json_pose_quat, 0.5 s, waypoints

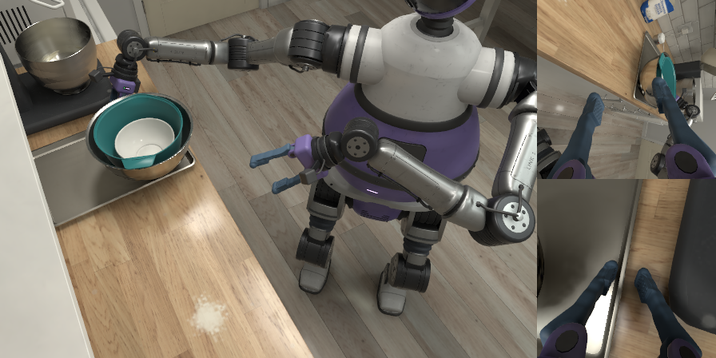R 184 -780 23, 52 -22 -82, -67 -70 -24, 26. L 382 -266 188, 21 -81 -55, 0 -56 83, 70. Camera 974 -87 970, -59 -18 -79, -29 96 0
{"right": {"position": [0.184, -0.780, 0.023], "rotation": [0.005, -0.873, 0.386, -0.298], "gripper": 0.026}, "left": {"position": [0.382, -0.266, 0.188], "rotation": [0.466, 0.878, 0.049, 0.095], "gripper": 0.070}}

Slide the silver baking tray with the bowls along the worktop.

{"right": {"position": [0.140, -0.759, 0.091], "rotation": [0.008, -0.875, 0.384, -0.296], "gripper": 0.044}, "left": {"rotation": [0.466, 0.879, 0.049, 0.094], "gripper": 0.069}}
